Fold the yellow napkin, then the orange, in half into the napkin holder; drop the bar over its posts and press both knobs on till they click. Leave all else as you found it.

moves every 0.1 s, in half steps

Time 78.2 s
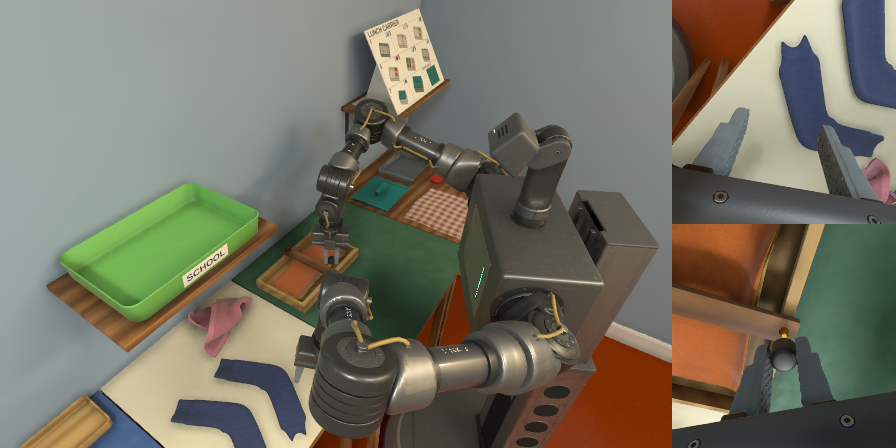C538 R491724490500600500600500493021e520630539 L483714382476597501403476504060e503621326

R502526501
R502532501
R502530501
R500524500
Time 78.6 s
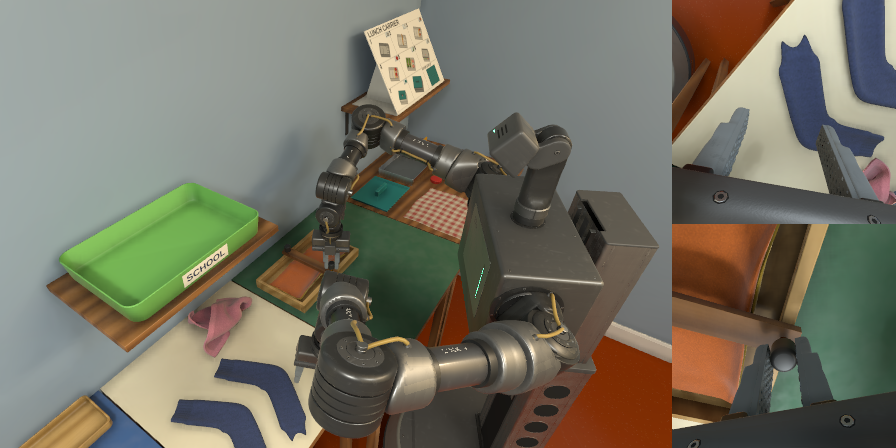C538 R492730490500600500600500493021e519634538 L483714382476597501403476504060e503621326

R500518500
R500510500
hold
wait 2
R500502500
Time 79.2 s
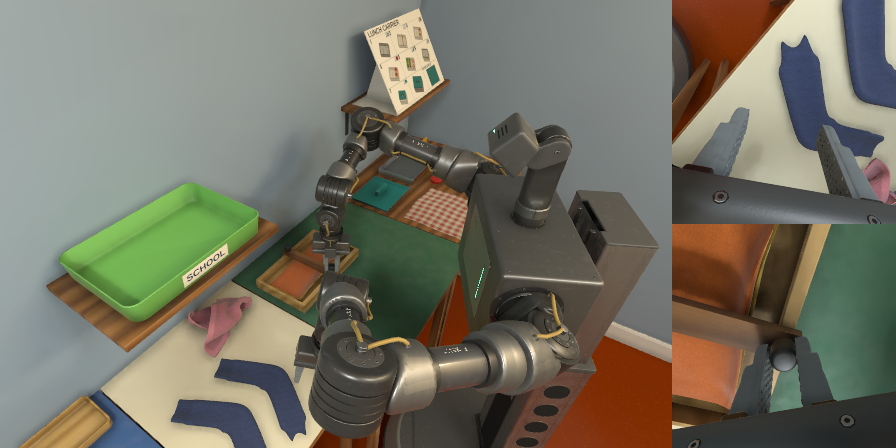C538 R492732490500600500600500493021e518635538 L483714382476597501403476504060e503621326

R500506500
R500510500
R500512500
R500512500
